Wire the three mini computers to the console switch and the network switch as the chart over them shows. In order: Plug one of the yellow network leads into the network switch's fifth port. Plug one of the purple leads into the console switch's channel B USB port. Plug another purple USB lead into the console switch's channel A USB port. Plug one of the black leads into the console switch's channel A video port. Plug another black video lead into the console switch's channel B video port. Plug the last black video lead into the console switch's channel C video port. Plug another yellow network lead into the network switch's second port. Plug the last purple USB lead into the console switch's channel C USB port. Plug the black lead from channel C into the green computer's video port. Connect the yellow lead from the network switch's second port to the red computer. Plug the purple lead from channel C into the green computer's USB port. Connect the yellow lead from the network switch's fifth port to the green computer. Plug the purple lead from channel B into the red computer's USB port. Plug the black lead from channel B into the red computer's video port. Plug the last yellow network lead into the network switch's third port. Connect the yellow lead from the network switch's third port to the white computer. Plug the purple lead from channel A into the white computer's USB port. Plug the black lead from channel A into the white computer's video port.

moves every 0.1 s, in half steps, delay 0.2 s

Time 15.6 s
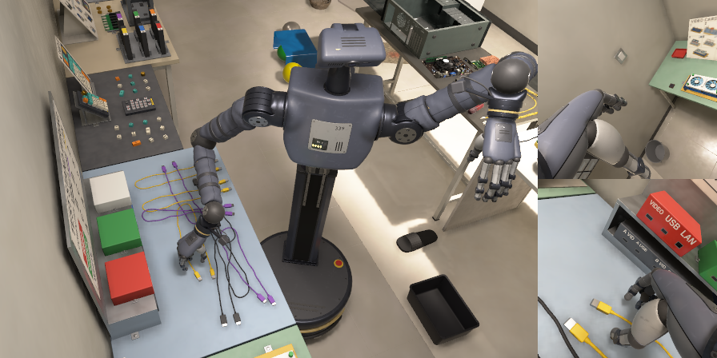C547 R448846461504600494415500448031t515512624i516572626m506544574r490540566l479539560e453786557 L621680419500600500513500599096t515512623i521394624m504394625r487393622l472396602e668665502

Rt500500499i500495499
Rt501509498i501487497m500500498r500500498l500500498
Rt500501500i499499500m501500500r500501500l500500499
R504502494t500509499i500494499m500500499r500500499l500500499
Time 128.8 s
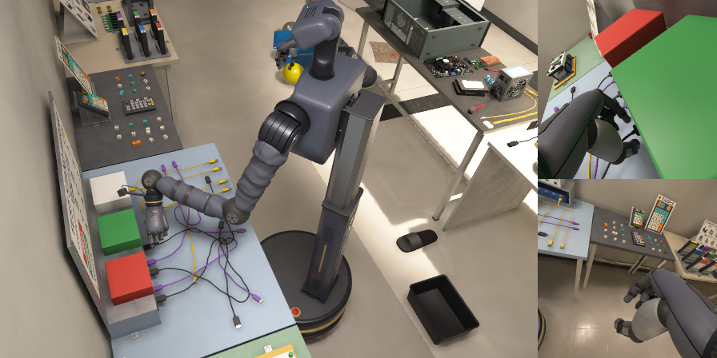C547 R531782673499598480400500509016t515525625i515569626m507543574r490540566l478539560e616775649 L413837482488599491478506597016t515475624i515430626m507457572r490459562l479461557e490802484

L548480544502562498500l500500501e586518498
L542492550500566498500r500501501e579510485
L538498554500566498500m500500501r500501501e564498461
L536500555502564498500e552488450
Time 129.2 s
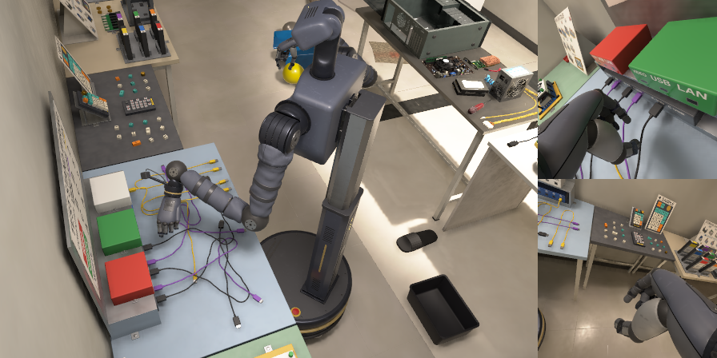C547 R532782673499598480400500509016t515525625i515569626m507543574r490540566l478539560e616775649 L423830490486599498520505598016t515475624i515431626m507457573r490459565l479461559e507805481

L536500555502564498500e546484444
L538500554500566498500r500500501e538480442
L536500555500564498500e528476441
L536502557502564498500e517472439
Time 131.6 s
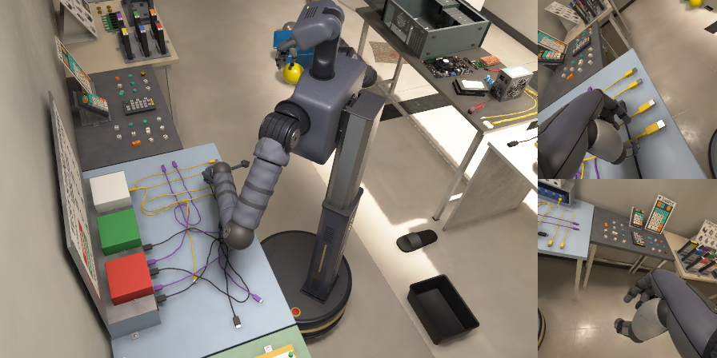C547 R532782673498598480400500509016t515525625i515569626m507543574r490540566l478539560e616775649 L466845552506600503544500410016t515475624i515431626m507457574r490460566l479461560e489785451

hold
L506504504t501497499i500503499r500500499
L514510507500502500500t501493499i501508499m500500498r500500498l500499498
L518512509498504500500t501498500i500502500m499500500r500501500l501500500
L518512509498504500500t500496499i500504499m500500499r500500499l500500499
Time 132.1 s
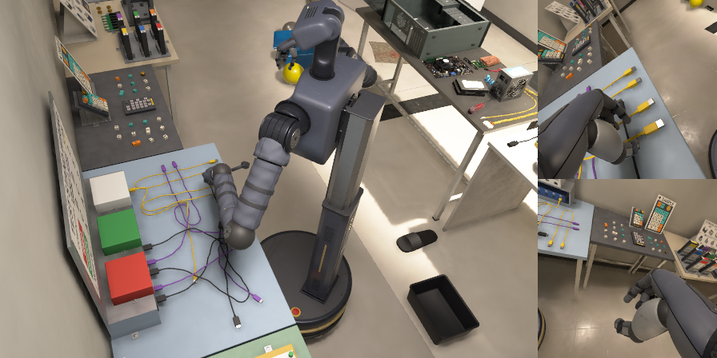C547 R532782673498598480400500509016t515525625i515569626m507543574r490540566l478539560e616775649 L466845553506600504544501410015t515474624i515432625m507457574r490460566l479461560e489785451

L514516507t499504501i499497501m500500501r500500501l500500501
L508520504500502498500
L504518502t500504501
L500516500i500499500
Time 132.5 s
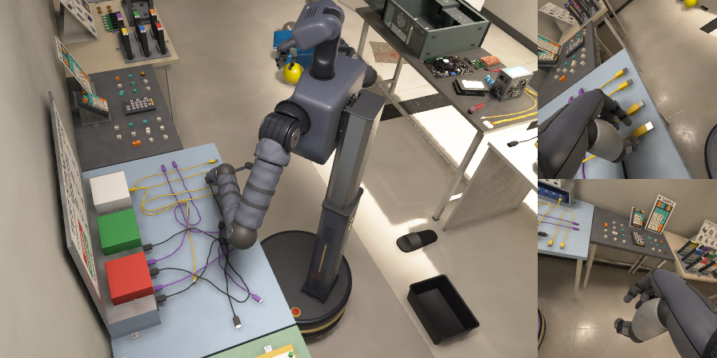C547 R532782673498598480400500509016t515525625i515569626m507543574r490540566l478539560e616775649 L470848554506600503542500409008t515470623i516436625m506457573r490460565l479461559e491788453

L500514500
L500512500
L500508500
hold
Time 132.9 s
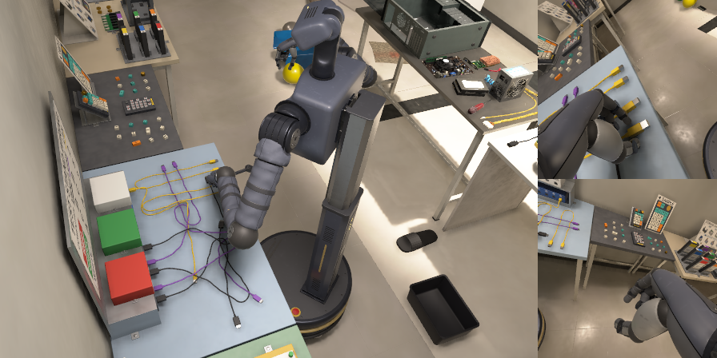C547 R532782673498598480400500509016t515525625i515569626m507543574r490540566l478539560e616775649 L470852555507600503541500409013t515474624i515434625m506457574r490460566l478461559e491789454

hold
Lt500496500i500503500
Lt500495500i500504500
hold
Lt500495500i500505500
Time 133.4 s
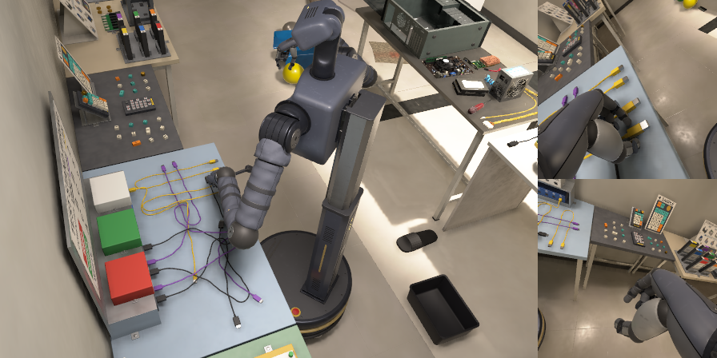C547 R532782673498598480400500509016t515525625i515569626m507543574r490540566l478539560e616775649 L470852555507600503541500409011t515472624i515435626m506457574r490460566l478461559e491789454

L502506496498500500500t500496500i501506500
Lt500496500
L502508494t500496500i501507500
Lt500496500i501507499
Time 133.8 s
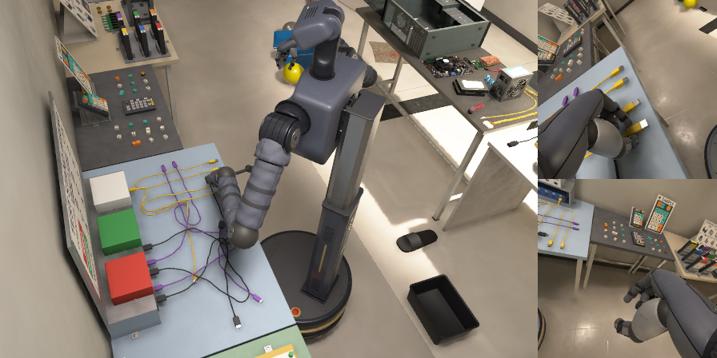C547 R532782673498598480400500509016t515525625i515569626m507543574r490540566l478539560e616775649 L470852555506600504541501409004t515467624i516438626m506457574r490460566l478461559e492789454

Lt500495499i501508498
Lt501483494i503520492m500500498r500500498l501500498
Lt503471487i505530485m500500497r500500497
Lt504468484i507533483m500500497l501500497
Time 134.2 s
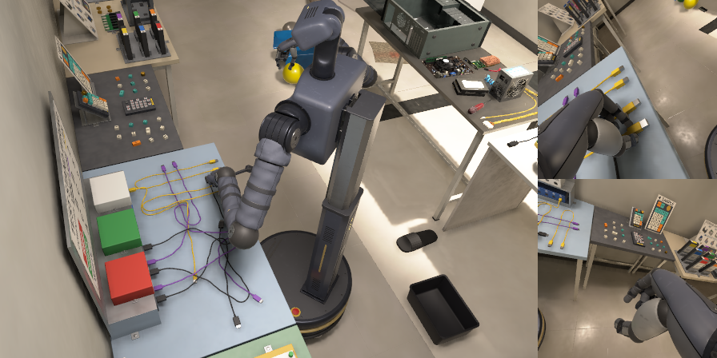C547 R532782673498598480400500509016t515525625i515569626m507543574r490540566l478539560e616775649 L470852555506600504541501409001t515465625i516441626m506457574r490460566l479461559e492789454

L502506496t504467484i507533483m500500497r500500497
L500500498i506533482m500500497r500500497l500500498
L498494498m500500497r500500497l500500498
L498486498m500500497r500500497l500499498
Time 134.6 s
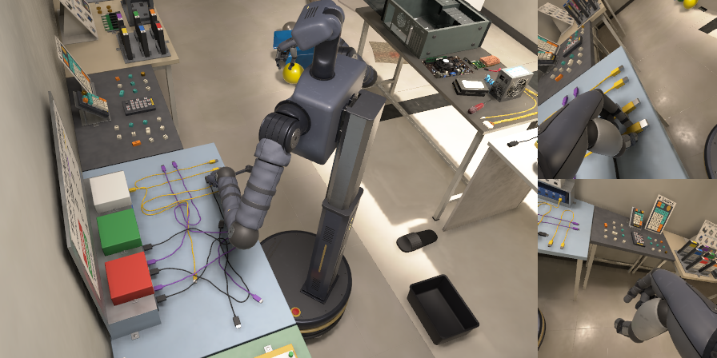C547 R532782673498598480400500509016t515525625i515569626m507543574r490540566l478539560e616775649 L470852555506600503541500409000t515464624i516441626m507456570r490460562l479461556e492789454

L500478500
L500470500m500500497r500499497l500499498
L500468500
L500480500m500500497l500499498
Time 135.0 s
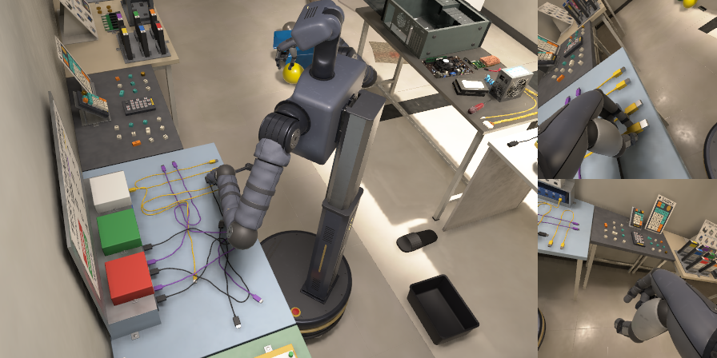C547 R532782673499598480400500509016t515525625i515569626m507543574r490540566l478539560e616775649 L470849555507600503541500409000t515464624i516442626m507456567r490460559l479460554e491788453

Lm500499498r499499498l500499498
hold
hold
Lt505468484m500499499r500498499
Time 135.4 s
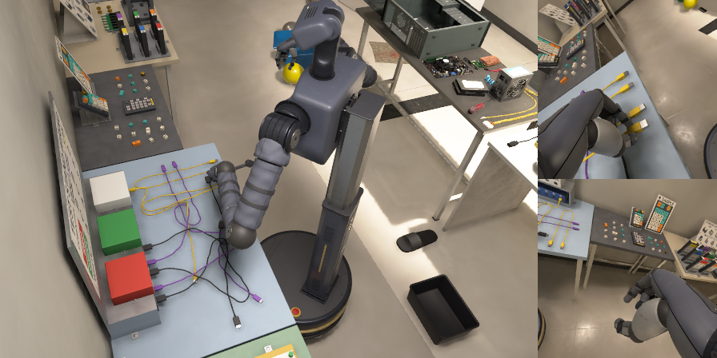C547 R532782673498598480400500509016t515525625i515569626m507543574r490540566l478539560e616775649 L470845555507600503541500409000t515464624i516442626m507455564r490458556l478458551e490787453

L498490500500498500500t505470486i506531485
L496472498502494500500t504472487i505529486
L490468492502484498500t504474488i505528487
L482478489502470496500t503475489i505527488
L473488485502456496500
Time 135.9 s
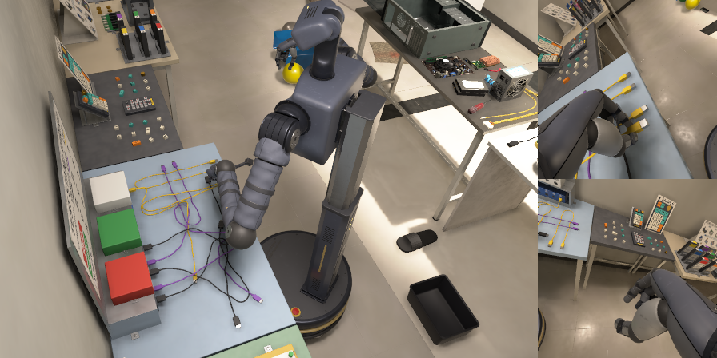C547 R532782673498598480400500509016t515525625i515569626m507543574r490540566l478539560e616775649 L469841555507600504544500410001t515464624i516441626m507454563r490457555l478458551e490786452

L467494481502446496500t503476490i504526488
L463496478504440496500
L461498478504438498500
L461498476504436498500i502525488
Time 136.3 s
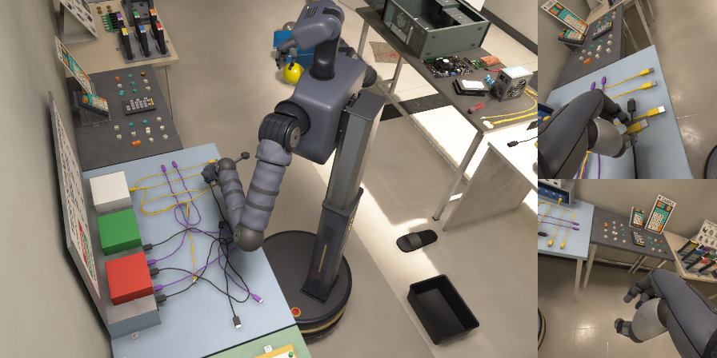C547 R532782673498598480400500509016t515525625i515569626m507543574r490540566l478539560e616775649 L463839551508599508572500431001t515464624i517441626m507454563r490457555l478458551e501791453

L461496476504436498500t504477491
L461496478506436498500i502525489
L461498478506436500500e546530554
L461500478504436500500e541528560
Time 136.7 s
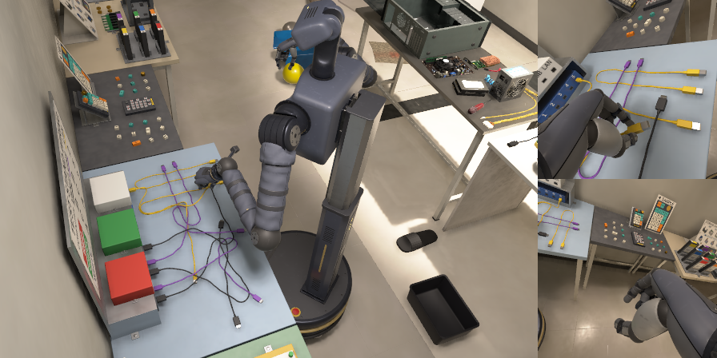C547 R532782673498598480400500509016t515525625i515569626m507543574r490540566l478539560e616775649 L454838546505599516596499471001t515464624i518442626m507454563r490457555l478458551e514798461

L461500480504436502500e535528569
L463500480504436502500
L463500480504436502500e509522564
L463502480506436502500e474514541
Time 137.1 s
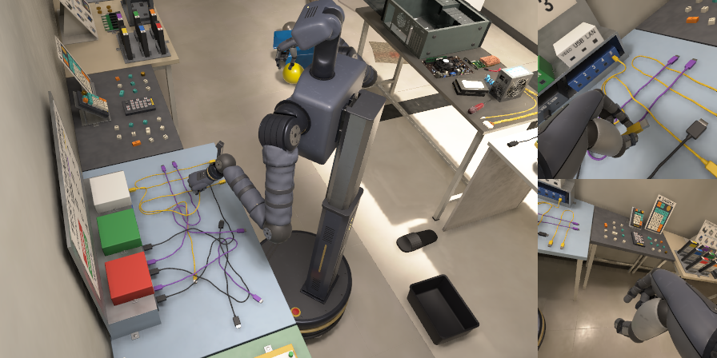C547 R532782673498598480400500509016t515525625i515569626m507543574r490540566l478539560e616775649 L446838542497598521598499519001t515464624i516442626m507455563r490457555l478458551e522804475

L461502480504436504500e459510534
L461502480504438504500e456510538
L461502482504438504500e452508540
L461502482502436506500e452506546
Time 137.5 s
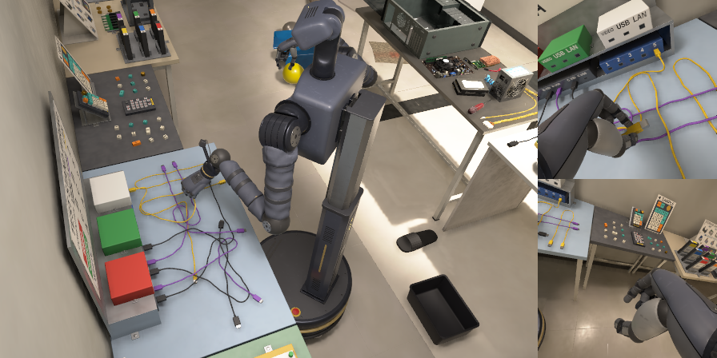C547 R532782673498598480400500509016t515525625i515569626m507543574r490540566l478539560e616775649 L438838538486597521582499558001t515464624i516442626m507455563r490457555l478458551e517806481

L463502482502436506500e464504560
L463504482502436506500e471504571
L461504480502436504500
L461504482500438504500
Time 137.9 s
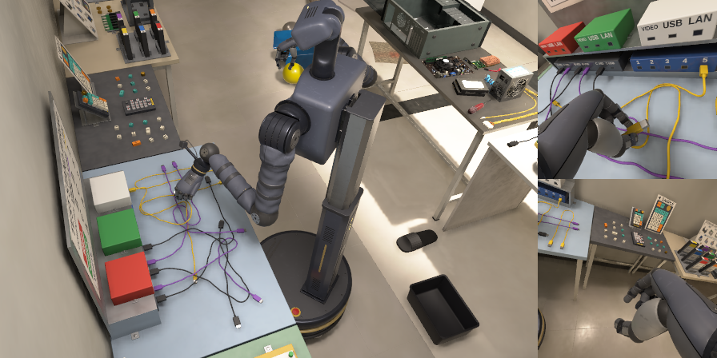C547 R532782673498598480400500509016t515525625i515569626m507543574r490540566l478539560e616775649 L429839533474596514546499589001t515464624i516442626m507455563r490457555l478458551e509807491

L461506484498442504500
L463508486498450504500
L465510485500458502500
L471510487500468502500
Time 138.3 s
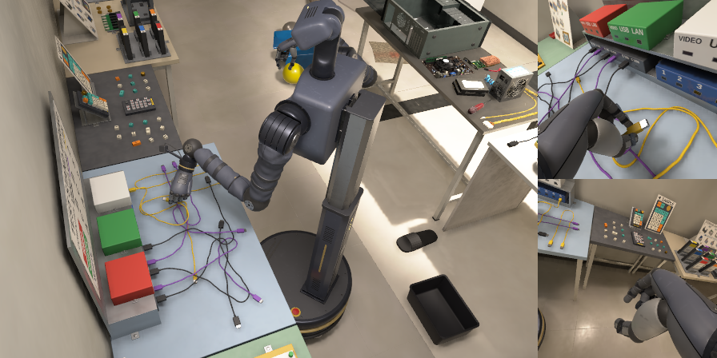C547 R532782673498598480400500509016t515525625i515569626m507543574r490540566l478539560e616775649 L421840529467595501501500600001t515464624i516442626m507455563r490457555l478458551e501806508

L480508493500478502500
L488504497500486500500
hold
hold
